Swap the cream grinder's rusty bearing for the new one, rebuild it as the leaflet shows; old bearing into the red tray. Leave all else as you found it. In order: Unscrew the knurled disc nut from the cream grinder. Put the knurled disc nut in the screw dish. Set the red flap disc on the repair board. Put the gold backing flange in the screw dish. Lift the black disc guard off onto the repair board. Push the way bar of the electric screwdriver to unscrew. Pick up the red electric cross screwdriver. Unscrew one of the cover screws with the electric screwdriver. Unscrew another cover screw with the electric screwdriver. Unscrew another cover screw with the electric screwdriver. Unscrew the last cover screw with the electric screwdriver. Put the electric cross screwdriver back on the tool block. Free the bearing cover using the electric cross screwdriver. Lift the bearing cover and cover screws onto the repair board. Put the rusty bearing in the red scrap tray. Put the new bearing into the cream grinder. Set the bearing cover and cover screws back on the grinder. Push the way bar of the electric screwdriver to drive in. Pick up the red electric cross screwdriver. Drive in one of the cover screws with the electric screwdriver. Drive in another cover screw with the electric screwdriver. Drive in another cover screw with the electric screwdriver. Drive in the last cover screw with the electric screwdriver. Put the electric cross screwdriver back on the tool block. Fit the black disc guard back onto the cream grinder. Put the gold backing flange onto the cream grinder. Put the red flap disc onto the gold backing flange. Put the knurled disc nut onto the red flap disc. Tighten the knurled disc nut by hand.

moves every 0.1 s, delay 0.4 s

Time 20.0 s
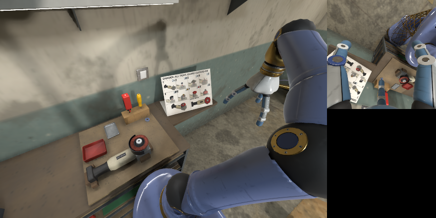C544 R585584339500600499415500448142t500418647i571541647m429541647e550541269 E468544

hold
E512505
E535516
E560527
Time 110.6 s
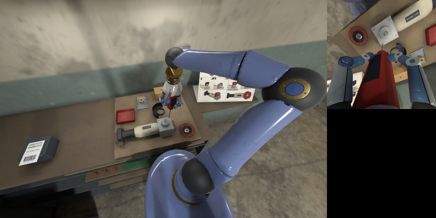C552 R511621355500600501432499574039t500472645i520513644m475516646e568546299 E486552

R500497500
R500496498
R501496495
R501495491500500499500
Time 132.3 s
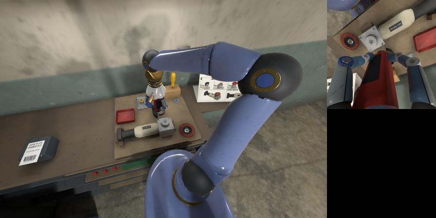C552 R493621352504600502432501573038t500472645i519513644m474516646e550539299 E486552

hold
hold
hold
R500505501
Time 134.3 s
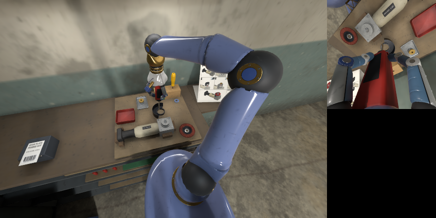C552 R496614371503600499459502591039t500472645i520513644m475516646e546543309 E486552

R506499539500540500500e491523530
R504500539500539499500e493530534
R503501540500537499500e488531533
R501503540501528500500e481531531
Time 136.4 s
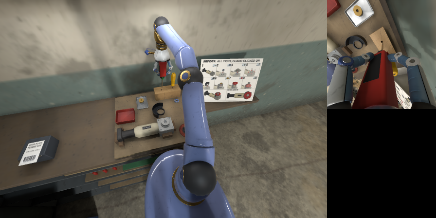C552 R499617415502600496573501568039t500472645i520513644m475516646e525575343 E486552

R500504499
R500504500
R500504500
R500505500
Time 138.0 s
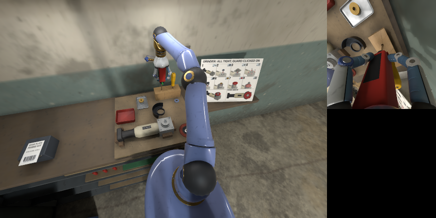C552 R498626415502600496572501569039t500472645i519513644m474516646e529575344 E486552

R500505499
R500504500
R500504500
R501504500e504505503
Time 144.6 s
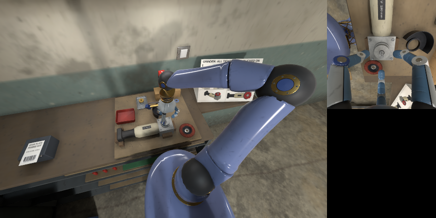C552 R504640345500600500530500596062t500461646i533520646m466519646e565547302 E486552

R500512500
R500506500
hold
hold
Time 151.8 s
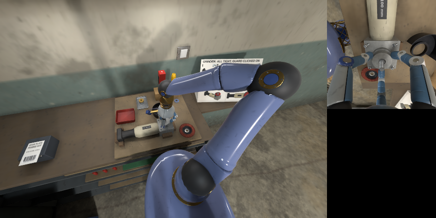C552 R503650345500600500529500596045t500471647i527516646m472516647e563548307 E486552

Rt500508498i493495498m505497498
Rt500512497i488492496m510494496
Rt500513495i485491494m513492494
hold
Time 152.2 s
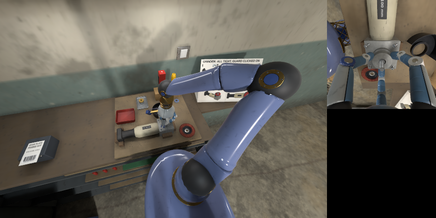C552 R503650345500600500529500596043t500472646i527516647m476514647e563548307 E486552

hold
Rt500512496m513493495
R500499500
R500495500
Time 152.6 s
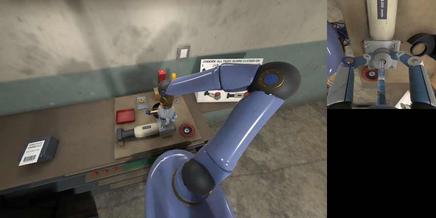C552 R503650345500600500529500596039t500474646i526515646m476513646e563548307 E486552

R500491500
R500489500
R500487501i487490494m513494494
R499482501
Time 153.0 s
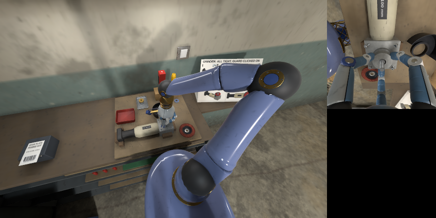C552 R503649345500600500529500596039t500474647i526516646m476513646e564548306 E486552

R499478501m512497495
R500478500t500506498i493496498m506497498e505499492
R500478500t500504499i496499500m504497500e505499493
R501483500t500496504i506505506m494503506
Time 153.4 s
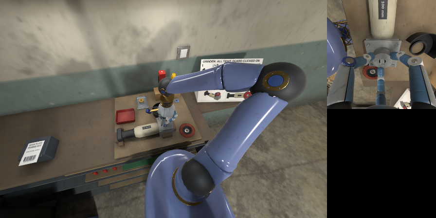C552 R503645345500600500529500596031t500477646i522513645m480510645e564547303 E486552

Rt500496505i505503506m495503506
Rt500498503i503502504m497501504
Rt500503501i498499501m502498501
Rt500505500i495498500m504497500
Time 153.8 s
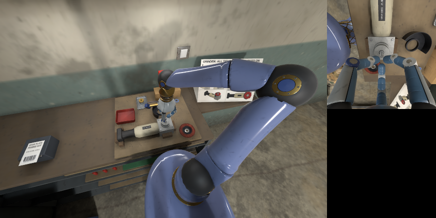C552 R503635345500600500529500596009t500488642i511506641m490506641e566546300 E486552

R500499500t500505500i495497500m505497500
Rt500505500i495497500m505498500
Rt500505500i495497500m505497500
Rt500505500i495497500m505497500
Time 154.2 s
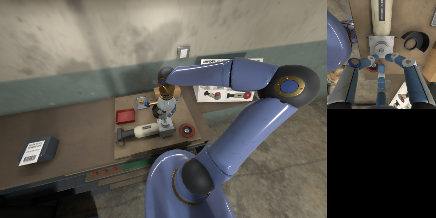C552 R504635345500600500529500596016t500486647i515509647m486508647e566546300 E486552

Rt500503500i497498500m503498500
R498500506500502500500t500492500i505503500m494503500
R495499516501504500500t500489499i507504499m492505499
R493498523501505500500t500496499i502501499m497502499
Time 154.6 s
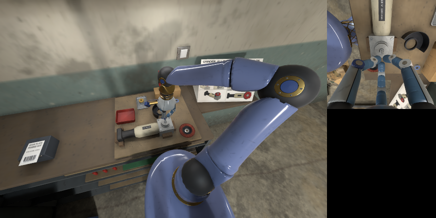C552 R503634345500600500529500596003t500492647i509506647m492505647e566546300 E486552

R492497526500506500500t500498500i502501500m498501500
R491497527501507501500t500496500i504502500m496502500e490505519
R491497527501507501500t500493500i506503500m494503500
R492497527501507500500t500495500m495503500
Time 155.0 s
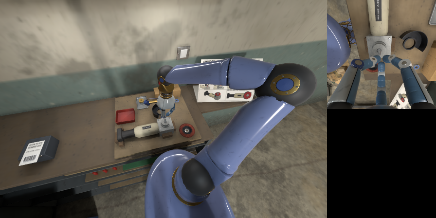C552 R502634351500600500533500594014t500485646i513507646m487508647e562546303 E486552

R492497527501507500500t500495500i504503500m496503500
R491498527502506500500t500496500i504503500m496502500
R492498527502506500500t500494500i505503500m495503500
R491497527501507500500i505503500
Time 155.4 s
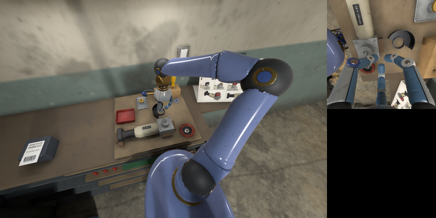C552 R499633361500600500542500591022t500480646i516509646m483509647e558548311 E486552

R491497527501507501500t500495500i505502500m495503500
R492497527501507501500t500496500i505502500m496503500
R492497526501506500500t500495500i504502500m495503500
R491498526501506500500t500495500i504503500m495502500
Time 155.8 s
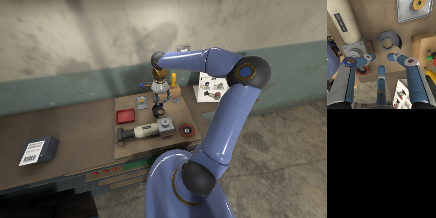C552 R495632373500600501551499586034t500475646i521513646m479512647e552552320 E486552

R491498527502507500500t500495500i504503500m496502500
R492498527502507500500t500495500i505503500m496502500
R492497527501507501500t500495500m496502500
R493498527501506501500t500495500i505503500m495503500
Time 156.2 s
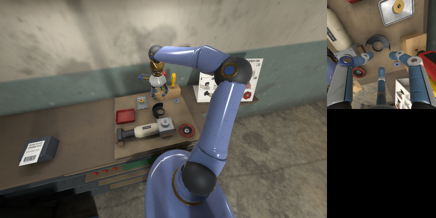C552 R492631385500600501559499581046t500469646i527515646m473516647e547557327 E486552

R495498526501506500500t500496500
R501498525501505500500t500496500i505503500m495503500
R509500525501503500500t500494500i506503500m494504500
R517501525i505503500
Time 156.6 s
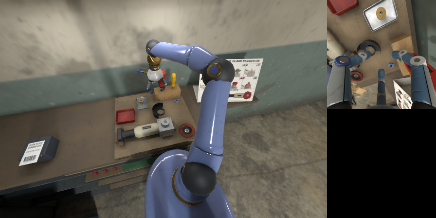C552 R488630397499600502567499574058t500463646i532518646m468518647e540563334 E486552

R522502524500501500500t500499500i501500500m499500500
R520504519t500500501i501500500m499500500
R514508512499500499500t500501500i499500500m501500500
R508511507t500502500i497499500m503499500
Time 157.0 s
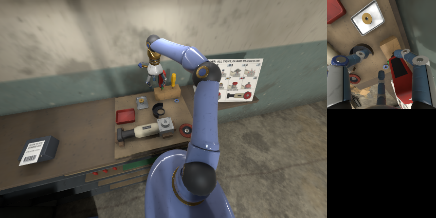C552 R491630409499600502572499570073t500456646i538522646m462522647e537569340 E486552

R503514504499500499500t500508498i490495498m510495498
R502511501t500503500i497498500m503498500
R500505500t500499500i501500500m499500500
Ri504502501
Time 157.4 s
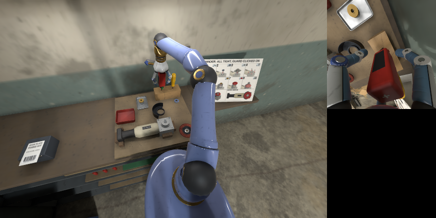C552 R497633415500600501572500569072t500456647i538522646m462522647e536574343 E486552

Rt500500501i500500501m500500501
Rt500505500i496498500m504498500
hold
Rt500506500i496497500m505497500
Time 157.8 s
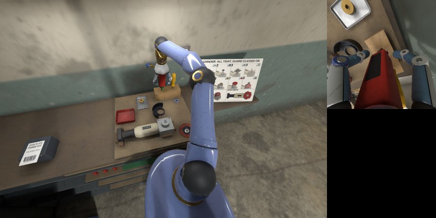C552 R498636415500600500572500569066t500458646i535521646m465520646e536575344 E486552

Rt500505500i496498500m504497500
Rt500505500i496498500m504497500
Rt500505500i496498500m504497500
Rt500505500i496498500m505498500
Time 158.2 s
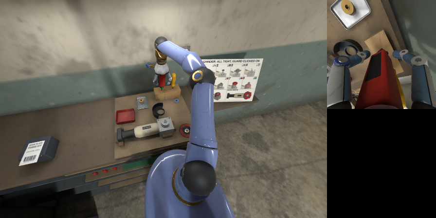C552 R498636415500600500572500569055t500465647i531518646m469518647e536575343 E486552

Rt500499500i496498500m501500500
Ri496498500m500500499
Ri496497500
Ri496497500
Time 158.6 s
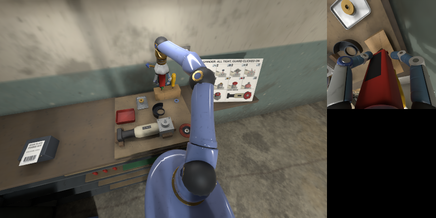C552 R498636415500600500572500569047t500469647i527516646m472516647e536575343 E486552

Ri499499500
Rt500514496i484491493m517490494
Rt500527488i470483481m531482483
Rt500534482i462478470m539477473
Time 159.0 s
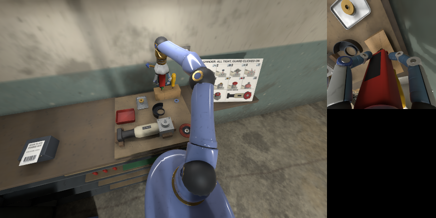C552 R498636415500600500572500569046t500467647i523513647m472517646e536575343 E486552

Rt500532483i463479471m537477474
Rt500531484i464479472
hold
hold
R501490499
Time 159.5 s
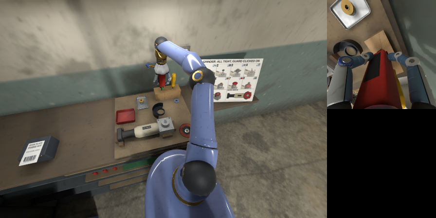C552 R498637415500600500572500569039t500471645i521512645m476516645e536575343 E486552

R501481499
R501472499
R501467499
R500463497
R501462493500498500500
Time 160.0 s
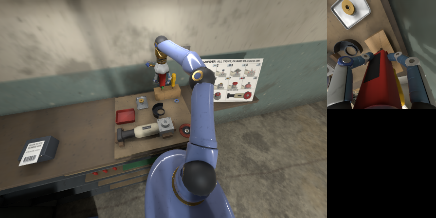C552 R498631415500600500572500569039t500471645i520512645m476516645e536574343 E486552

R505471477500487500500
R509482459500476500500
R512491448500471500500
R512497444500468500500i464480473m536475474
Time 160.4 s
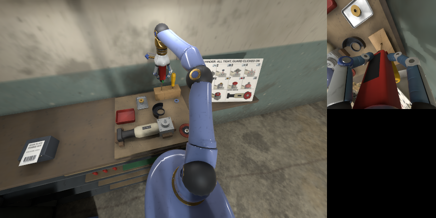C552 R499616413500600500570500572039t500471645i520512645m476516645e532571341 E486552

R512500444499467500500
R513500444499467500500
R513500444499467500500
R512500444498467499500
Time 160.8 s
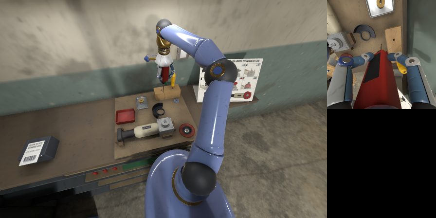C552 R503614391500600501532499595038t500471645i520512645m475516645e549557327 E486552

R512500444498467499500
R512500445498467500500
R513500446498468500500e535509474
R512500450498470500500e534515481
